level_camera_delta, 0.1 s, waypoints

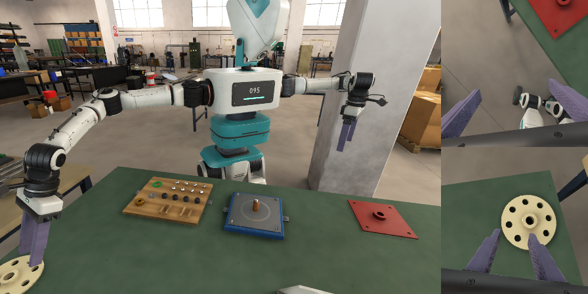R -485 484 367, -23 91 -33, -85 -2 52, 52. L 538 373 823, 0 100 0, -66 0 -75, 128. Base. Camera 539, 0 43 90, 100 -1 0

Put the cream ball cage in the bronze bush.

R442504479493510502500 L500500499500500501500 B500500500
